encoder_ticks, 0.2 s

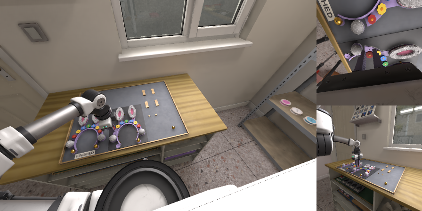R joints -83 103 98 126 84 76 47, 606 138 58, 0 0 -100, 100 2 0, 20. Torso joints 607. Base. Camera 245 -20 596, 63 -17 -75, -26 -96 0
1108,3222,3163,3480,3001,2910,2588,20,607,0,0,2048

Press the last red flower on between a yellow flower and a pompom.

1109,3223,3163,3481,3001,2910,2586,0,607,0,0,2048
